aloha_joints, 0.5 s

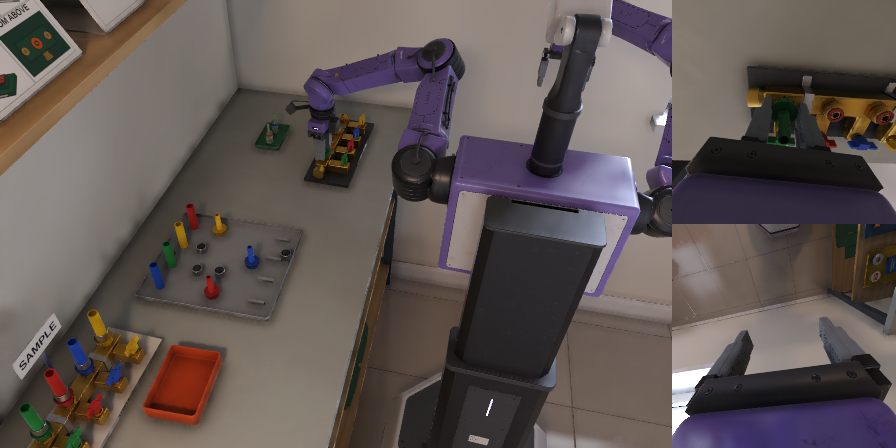R joints 136 10 54 68 106 107 -171, 544 -59 291, 0 0 -100, 0 100 0, 94. L joints 117 -7 -65 103 88 -77 -161, 389 546 73, 0 0 -100, 99 -12 0, 34. Torso joints 736. Base. Camera -910 156 1046, 71 19 -68, 26 -97 -1
[2.039, -0.116, -1.139, 1.798, 1.541, -1.341, -2.807, 0.37, 2.365, 0.175, 0.948, 1.192, 1.848, 1.874, -2.991, 1.00, 0.736, 0.000, 0.000, 0.000]

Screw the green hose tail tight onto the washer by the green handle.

[2.044, -0.117, -1.138, 1.798, 1.536, -1.343, -2.840, 0.49, 2.366, 0.177, 0.948, 1.194, 1.848, 1.873, -2.991, 1.00, 0.736, 0.000, 0.000, 0.000]
